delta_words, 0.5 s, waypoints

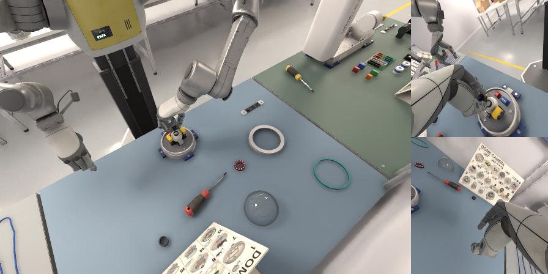R -388 561 322, 0 100 0, 59 0 -81, 22, tips 14 24 134, 16 77 135, 7 47 80, -11 43 71. L -142 586 476, 0 100 0, 96 0 27, 12, tips 16 -34 134, 25 -62 136, 7 -61 135, -11 -47 60. Base. Camera 705, -3 81 59, 100 4 0

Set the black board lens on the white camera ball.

R right 0 tipaway 0 open 1t500500500i500500500m500500500r500500500 L right 2 down 21 near 1 close 12t499486496i498510496m500504498r500501500 B501500500
